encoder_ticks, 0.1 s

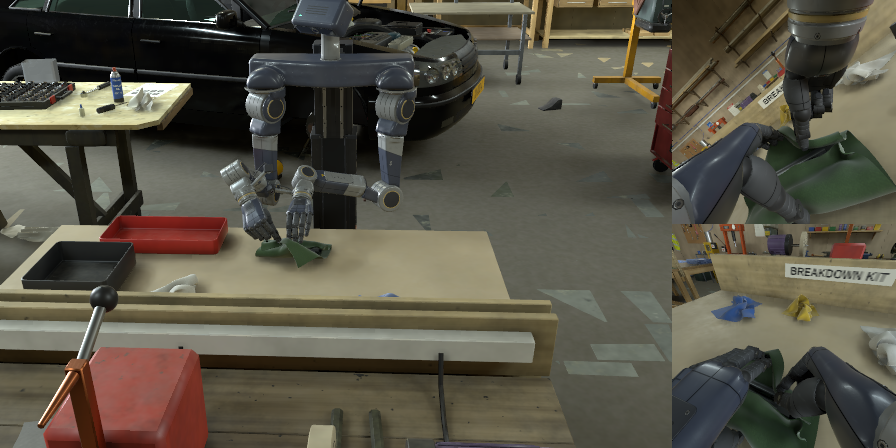R joints 44 6 -32 113 39 -83 7, 445 -137 882, -2 57 -82, 100 4 0, 0, tips 14 40 125, 16 53 126, 7 45 62, -10 43 56, -22 42 51. L joints -42 12 -25 95 -57 -76 66, 430 -91 866, 51 0 -86, -86 0 -51, 96, tips 15 12 123, 21 -106 124, 4 -106 125, -12 -107 122, -28 -104 102. Torso joints 564. Base. Camera 2168 138 1744, -90 -5 -43, -5 100 -1
2545,2117,1683,3336,2492,1107,2125,0,14,40,125,16,53,126,7,45,62,-10,43,56,-22,42,51,1572,2184,1767,3126,1405,1181,2800,96,15,12,123,21,-106,124,4,-106,125,-12,-107,122,-28,-104,102,564,0,0,2048

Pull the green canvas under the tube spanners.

2546,2113,1684,3340,2490,1103,2123,0,18,69,111,23,23,110,7,45,63,-10,43,56,-22,42,51,1581,2219,1789,3126,1488,1154,2749,96,15,11,124,20,-114,121,4,-106,125,-12,-107,122,-28,-104,102,564,0,0,2048
